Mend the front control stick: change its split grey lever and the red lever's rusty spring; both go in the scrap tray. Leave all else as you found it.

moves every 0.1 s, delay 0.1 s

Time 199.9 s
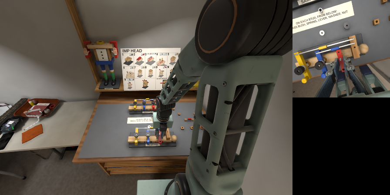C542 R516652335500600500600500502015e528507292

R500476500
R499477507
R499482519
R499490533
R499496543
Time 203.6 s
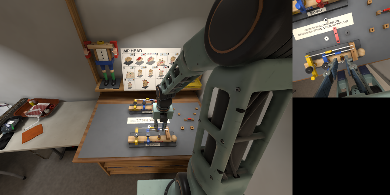C542 R516645339500600501600500503026e529505287

hold
R500501499
hold
hold
R500508501
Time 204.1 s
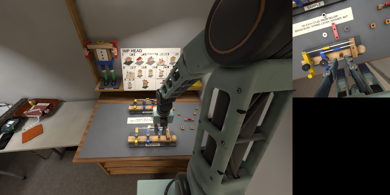C542 R516647337500600500600500503026e529505288

R500517501
R500522501
R501523500
R500518499
R500511500
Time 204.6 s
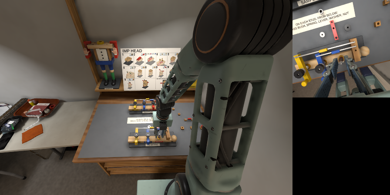C542 R516657337500600499600500503026e528510298

R500505500
hold
R500500500
R500500500501500500474
hold
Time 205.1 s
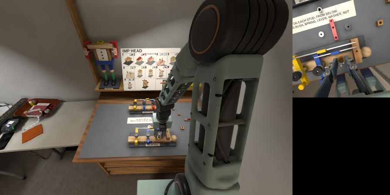C542 R516659337500600500600500503025e528510299

hold
hold
hold
hold
R500498500
